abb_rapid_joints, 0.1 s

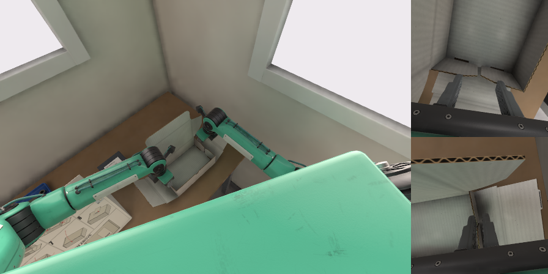R joints 17 20 -31 94 25 -80 4, 578 -168 917, 28 14 -95, 45 -89 0, 11. L joints 42 25 -84 97 45 -81 14, 443 60 882, 1 0 -100, -86 -51 -1, 56. Torso joints 877. Base. Camera 120 -22 1655, 52 -18 -84, -32 -95 0
T_ROB_R: MoveAbsJ [16.8,20.0,-30.5,94.4,24.6,-80.1,4.1], vmax, fine, tool0;
T_ROB_R: g_MoveTo 11.1;
T_ROB_L: MoveAbsJ [42.2,25.4,-83.9,97.1,44.7,-80.6,13.8], vmax, fine, tool0;
T_ROB_L: g_MoveTo 56.1;
Set_torso [876.6];
Set_base [0.0,0.0,0.0];

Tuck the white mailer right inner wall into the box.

T_ROB_R: MoveAbsJ [23.7,20.6,-28.7,89.6,31.1,-90.5,1.5], vmax, fine, tool0;
T_ROB_R: g_MoveTo 4.9;
T_ROB_L: MoveAbsJ [41.8,25.0,-84.4,96.5,44.1,-80.3,14.1], vmax, fine, tool0;
T_ROB_L: g_MoveTo 56.7;
Set_base [0.1,0.0,0.0];
